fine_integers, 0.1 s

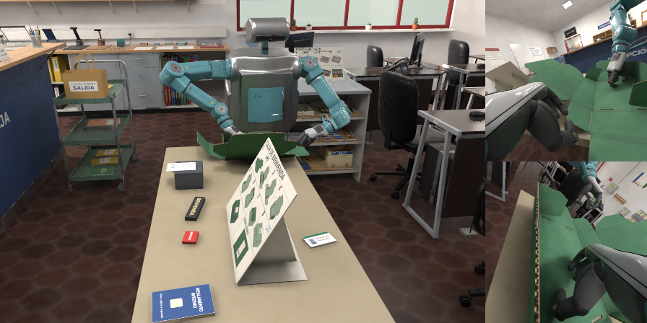R 384 -189 -2, -1 -1 -100, 68 73 -2, 26, tips 16 18 106, 17 74 106, 6 43 74. L 524 73 60, -23 -51 -83, -53 78 -33, 5, tips 17 -31 107, 18 -58 108, 6 -43 74. Base. Camera 2173 -488 715, -91 16 -39, 18 98 0
38402,-18902,-193,-11488,-29142,254,2623,1570,1753,10629,1653,7414,10634,618,4336,7394,52434,7324,6041,6838,-26126,6350,464,1741,-3088,10671,1831,-5786,10798,633,-4318,7403,0,0,0

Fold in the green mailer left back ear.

38258,-19098,-1298,-11500,-29054,477,3424,1767,1552,10648,1453,8715,11231,616,4346,7358,53801,7071,2684,6127,-25885,6751,0,1740,-3488,10671,1931,-5286,10798,629,-4321,7416,-5,2,0
